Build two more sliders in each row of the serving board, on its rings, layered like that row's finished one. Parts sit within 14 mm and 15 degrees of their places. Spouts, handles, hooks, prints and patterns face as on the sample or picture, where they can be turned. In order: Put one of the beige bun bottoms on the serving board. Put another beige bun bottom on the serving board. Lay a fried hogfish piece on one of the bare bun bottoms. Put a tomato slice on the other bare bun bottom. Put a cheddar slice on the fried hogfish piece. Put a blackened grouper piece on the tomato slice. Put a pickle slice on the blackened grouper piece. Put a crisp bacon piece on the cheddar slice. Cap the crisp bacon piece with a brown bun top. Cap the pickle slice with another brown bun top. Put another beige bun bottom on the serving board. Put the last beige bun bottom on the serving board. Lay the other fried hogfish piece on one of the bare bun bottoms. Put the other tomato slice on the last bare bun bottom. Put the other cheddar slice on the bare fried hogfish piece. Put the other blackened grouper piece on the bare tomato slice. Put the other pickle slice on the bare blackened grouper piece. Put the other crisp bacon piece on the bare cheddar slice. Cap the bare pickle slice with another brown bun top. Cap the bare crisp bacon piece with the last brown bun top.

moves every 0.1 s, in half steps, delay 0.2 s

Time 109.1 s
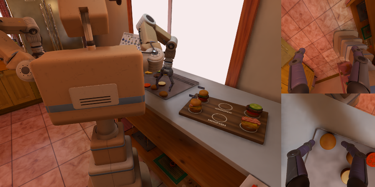C529 R535628494480594472419500558074t500455646i500545647e508526501 L343591492500600500599500512126t500575646i500426647e325511440

R504536498
R502536499
R501528497
R501518497
R501508497
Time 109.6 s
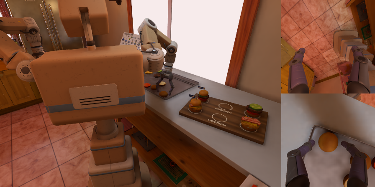C529 R536637494480594472419500558074t500455646i500545647e511533504 L344591492500600500599500512126t500575646i500426647e325511440

hold
R501500497500502500500
hold
hold
Rt500505500i500495500
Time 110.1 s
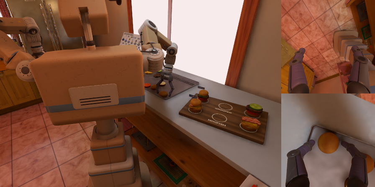C529 R535638494480594472419500559074t500455646i500545647e511534505 L343591492500600500599500512126t500575646i500426647e325511440

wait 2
Rt500505500i500495500
Ri500495500
Rt500505500i500495500
Rt500505500i500495500
Rt500505500i500495500
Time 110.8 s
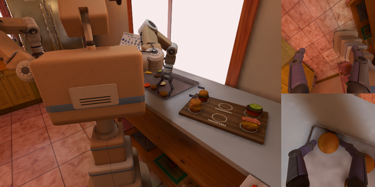C529 R535638494480594472419500559061t500461646i500539646e511534505 L343591492500600500599500512126t500575646i500426647e325511440

Rt500505500i500495500
Rt500501500i500499500
Rt500504499i500495499
Ri500494499
R501498497t500505499
R501486497i500494500
R501470497
R503446496500498500500
R508430489500496500500
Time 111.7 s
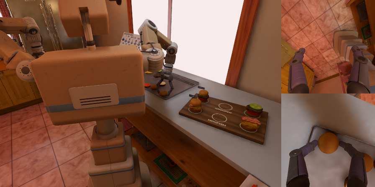C529 R536636494480594472419500559056t500464646i500537646e510532504 L344591492500600500599500512126t500575646i500426647e325511440

R526424471500486500500
R543428452500478500500
R557438436500472500500
R564452430498468501500
R567456429498466501500t500505499i500494499e514488493
